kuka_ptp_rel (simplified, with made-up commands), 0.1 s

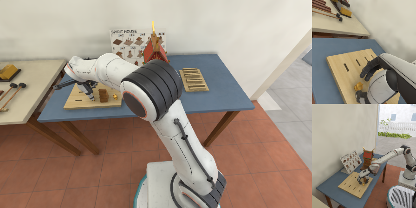R joints -47 28 85 -29 37 20, 576 519 49, 0 0 -100, 87 50 0, 43, tips 22 36 176, 34 100 177, 9 100 177, -14 57 93, -30 56 83. Torso joints 354. Base. Head -4 51. Camera 17 153 615, 63 -5 -78, -7 -100 0

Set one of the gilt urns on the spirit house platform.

PTP_REL {A1 -0.02, A2 0.27, A3 0.37, A4 -0.19, A5 -0.69, A6 0.64}
GRIP(42.6)
